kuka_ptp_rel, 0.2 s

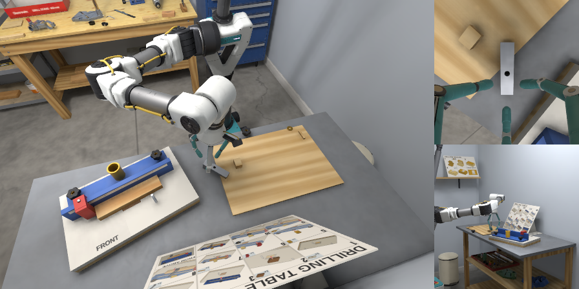R joints 120 51 -93 89 -81 106 -61, 584 -265 59, -10 -8 -99, 16 -99 6, 50, tips 0 -32 199, 27 16 199, -27 15 199. Torso joints 165. Base. Camera 963 -365 654, -57 20 -79, 36 93 -2

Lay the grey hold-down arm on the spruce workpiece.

PTP_REL {A1 -1.13, A2 0.41, A3 -0.21, A4 0.67, A5 -0.69, A6 -1.13, A7 0.14}
GRIP(49.8)
